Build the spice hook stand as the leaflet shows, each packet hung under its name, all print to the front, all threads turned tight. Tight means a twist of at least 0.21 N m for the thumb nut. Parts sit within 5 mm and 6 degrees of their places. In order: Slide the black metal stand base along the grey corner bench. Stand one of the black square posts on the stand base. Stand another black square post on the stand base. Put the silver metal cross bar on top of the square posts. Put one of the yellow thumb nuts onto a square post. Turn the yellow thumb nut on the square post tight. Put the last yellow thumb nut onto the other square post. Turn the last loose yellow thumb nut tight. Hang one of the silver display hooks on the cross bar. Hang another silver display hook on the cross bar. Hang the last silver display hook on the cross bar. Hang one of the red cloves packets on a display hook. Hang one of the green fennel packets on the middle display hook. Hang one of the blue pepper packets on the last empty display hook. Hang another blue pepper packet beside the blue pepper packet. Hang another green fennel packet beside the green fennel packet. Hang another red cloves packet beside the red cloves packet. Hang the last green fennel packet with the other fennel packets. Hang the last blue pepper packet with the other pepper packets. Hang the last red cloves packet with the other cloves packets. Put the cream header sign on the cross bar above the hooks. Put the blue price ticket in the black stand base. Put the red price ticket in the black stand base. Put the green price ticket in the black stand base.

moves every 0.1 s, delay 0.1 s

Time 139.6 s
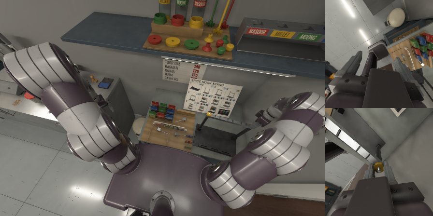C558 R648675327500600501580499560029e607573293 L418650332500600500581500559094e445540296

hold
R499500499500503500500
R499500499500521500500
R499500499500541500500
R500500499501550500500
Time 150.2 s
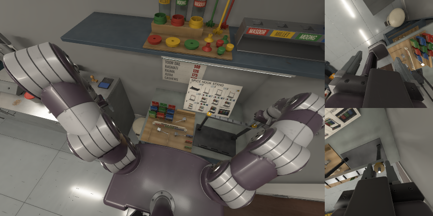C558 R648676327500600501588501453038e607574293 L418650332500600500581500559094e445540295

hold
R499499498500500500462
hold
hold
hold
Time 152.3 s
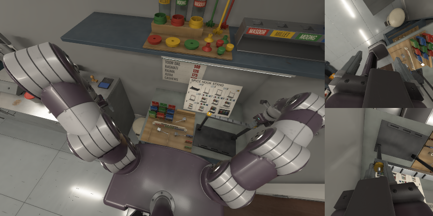C558 R648676327501600501400501494027e607573293 L418650332500600500581500559094e445540295

R499499499501542501500
R499499499501525501500
R499499499500511501500
hold
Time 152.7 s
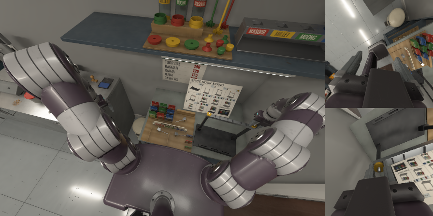C558 R648676327501600501414500552027e607573293 L418650332500600500581500559094e445540295

hold
R499499499501500501511
hold
hold
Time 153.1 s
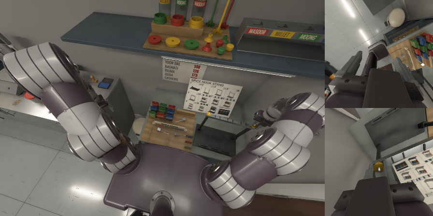C558 R648676327501600501416500554028e607573293 L418650332500600500581500559094e445540295

hold
R499499499500499500500
R499499499500492500500
R499499498500483500500
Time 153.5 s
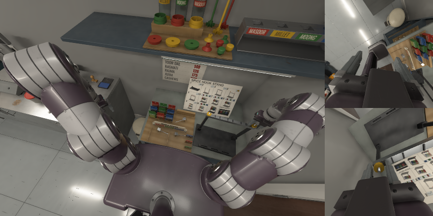C558 R648676327500600501416499554038e607574293 L418650332500600500581500559094e445540295

R499499498500469499500
R499499499500457499500
R499499499500452500500
R499499499500451500500
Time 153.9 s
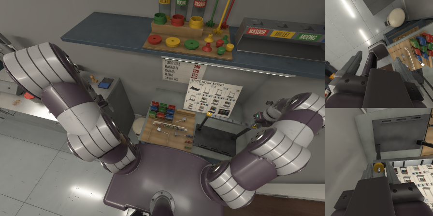C558 R648676327501600501401500512038e607573293 L418650332500600500581500559094e445540295

R500499499500450500500
R500499499500450500500
R499499499500450500500
R499499499501450500500
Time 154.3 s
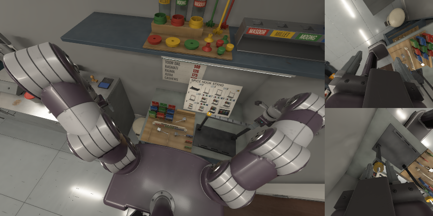C558 R648676327500600501419500441038e607574293 L418650332500600500581500559094e445540295

R499499498501451500500
R500499498500451499500
R500499499500450499500
R499499499500450500500
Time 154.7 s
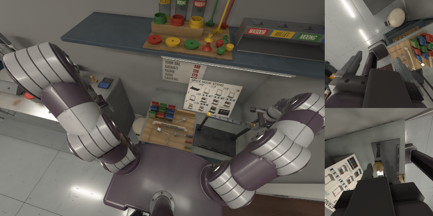C558 R648676327500600501481501402038e607573293 L418650332500600500581500559094e445540296

R499499499500451500500
R500499499500451499500
R500499499500450499500
R499499499500453500500
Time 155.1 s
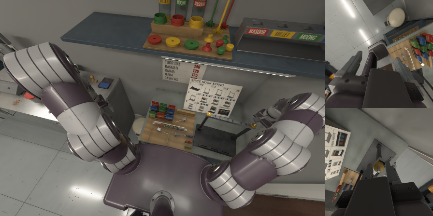C558 R648676327500600501554501416038e607573293 L418650332500600500581500559094e445540295

R499499499500468500500
R499499499500483500500
hold
hold
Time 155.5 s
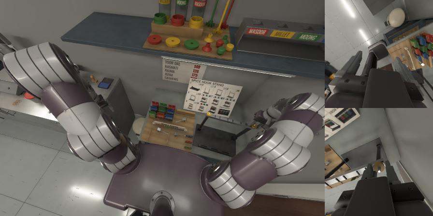C558 R648676327500600501588501452038e607574293 L418650332500600500581500559094e445540296

hold
R500499498500500499462
hold
hold
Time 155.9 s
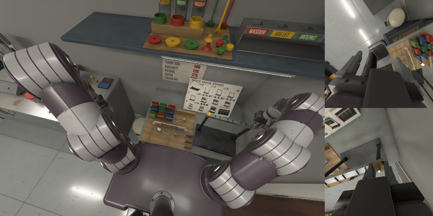C558 R648676327500600501588500453027e607573293 L418650332500600500581500559094e445540295

hold
R499499500500512500500
R499499499500533500500
R499499499501547501500
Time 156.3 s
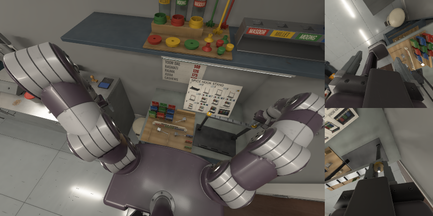C558 R648676327500600501581500441027e607573293 L418650332500600500581500559094e445540296

R499499499501551501500
R500499499500552501500
R500499499500552501500
R499499499501552501500
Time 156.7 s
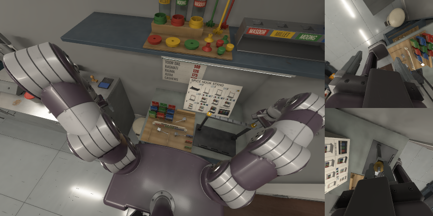C558 R648676327500600501517501401027e607573293 L418650332500600500581500559094e445540295

R499499499501552500500
R499499499500552501500
R500499499500552501500
R499499498500552500500
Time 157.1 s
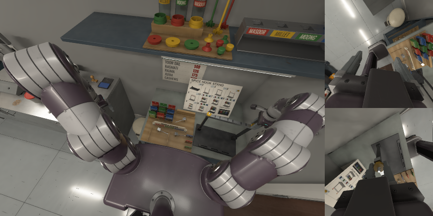C558 R648676327500600501442501419027e607574293 L418650332500600500581500559094e445540295

R499499498500552500500
R499499498500552500500
R499499499500552501500
R499499499500552501500
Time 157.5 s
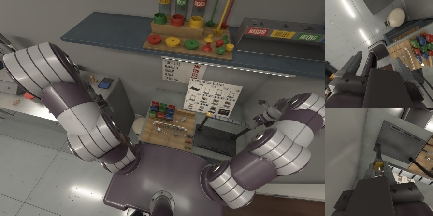C558 R648676327500600501401501484027e607573293 L418650332500600500581500559094e445540295

R499499499500552501500
R499499499500542501500
R499499499500525501500
R498499499500511500500
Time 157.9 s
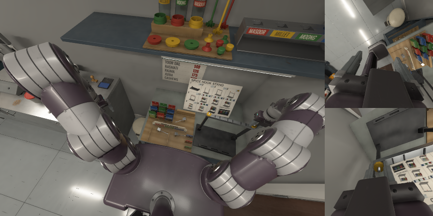C558 R648676327500600501413500549027e607573293 L418650332500600500581500559094e445540295

hold
R499499499500501501500
hold
hold
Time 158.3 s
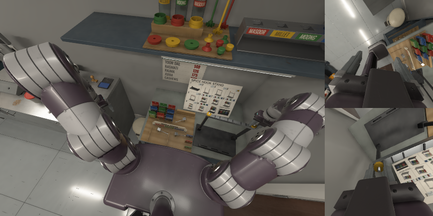C558 R648676327500600501416500554027e607573293 L418650332500600500581500559094e445540295

R499499498500500500511
hold
R499499499
hold
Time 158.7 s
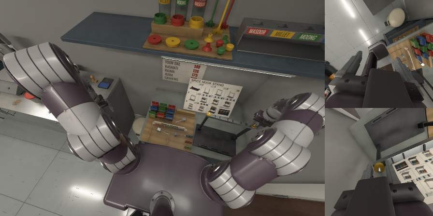C558 R648676327501600501416500555038e607573293 L418650332500600500581500559094e445540295

R499499499500495501500
R498499497500488500500
R498499497500476500500
R499499498500462500500
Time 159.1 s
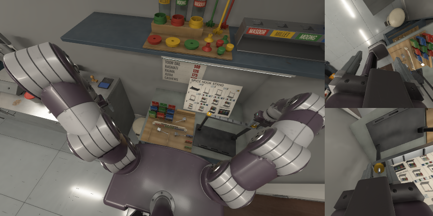C558 R647676326500600501410500543038e607573293 L418650332500600500581500559094e445540295

R500499499500454499500
R499499499501451499500
R499499499500450500500
R500499498500450500500
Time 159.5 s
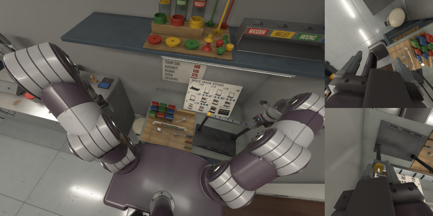C558 R647676326500600501403501475038e607573293 L418650332500600500581500559094e445540296

R500499499500451500500
R499499499500451500500
R499499499500450499500
R499499499500450499500
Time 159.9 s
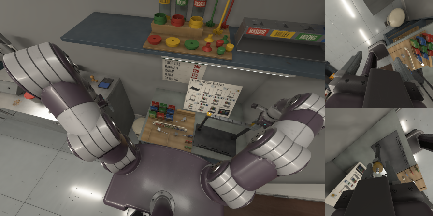C558 R647676326500600501447501415038e607573293 L418650332500600500581500559094e445540295

R499499499500451500500
R499499499500451500500
R500499499500450500500
R500499499500450500500
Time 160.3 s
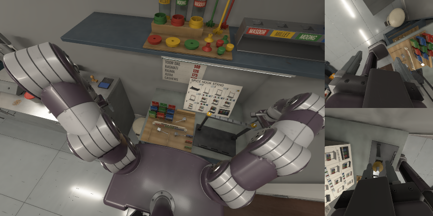C558 R647676326500600501519501402038e607573293 L418650332500600500581500559094e445540296

R500499499500451499500
R499499498500451499500
R499499499500460500500
R499499499500476500500
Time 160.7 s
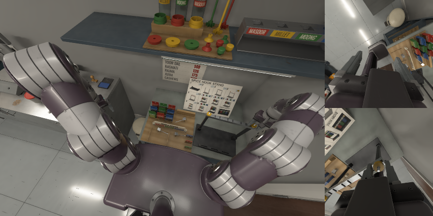C558 R647676326500600501580500440038e607573293 L418650332500600500581500559094e445540295

R500499499500489500500
hold
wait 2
R499499499500500500462
hold
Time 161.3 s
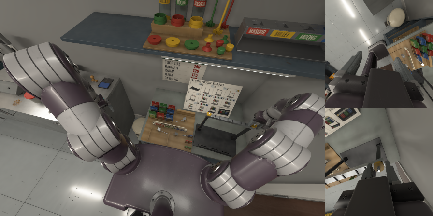C558 R647676326500600501588500453038e607573293 L418650332500600500581500559094e445540295

hold
hold
hold
hold
R499499498501512500500
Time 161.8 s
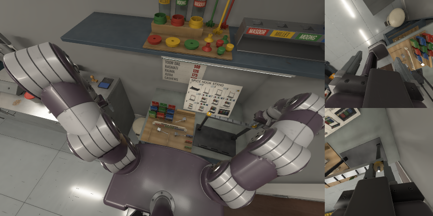C558 R647676326500600501588501453028e607573293 L418650332500600500581500559094e445540296

R499499498500533500500
R499499499500547500500
R500499499500551500500
R500499499500552500500
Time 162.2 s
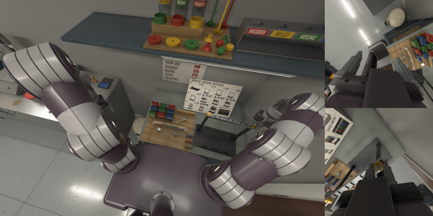C558 R647676326500600501561501421028e607573293 L418650332500600500581500559094e445540296

R500499498500552500500
R500499498500552500500
R500499498500552500500
R500499498500552501500
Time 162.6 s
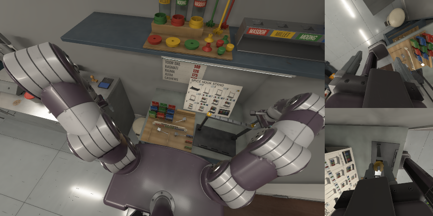C558 R647676326500600501487501401028e607573293 L418650332500600500581500559094e445540295

R500499498500551501500
R500499498499552500500
R499499498499552500500
R499499498500552501500
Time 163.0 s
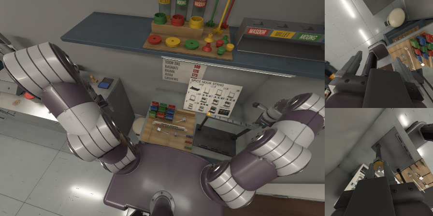C558 R648676326500600501421501439028e607573293 L418650332500600500581500559094e445540295

R499499498500552501500
R498499498500552501500
R498499498500552500500
R498499498500542500500
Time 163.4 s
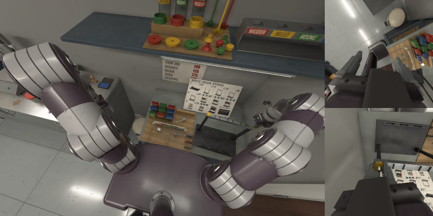C558 R648677326500600502401500514027e607573292 L418650332500600500581500559094e445540295

R498499498500525500500
R498499498500511500500
hold
hold
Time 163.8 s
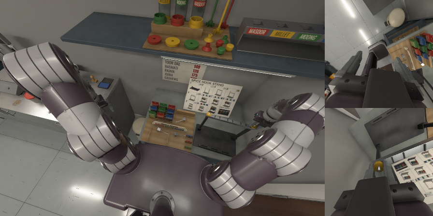C558 R648677326500600502416499554027e607573292 L418650332500600500581500559094e445540295

R497499498499500500511
hold
R498499498
hold
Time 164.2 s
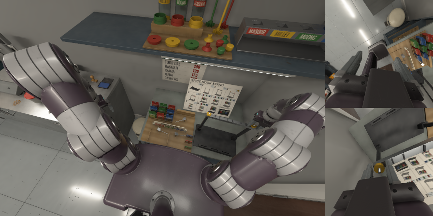C558 R647677326500600501416500555038e607573293 L418650332500600500581500559094e445540295

R500499499501498500500
R499499498501492500500
R497499496500483500500
R498499496500469500500
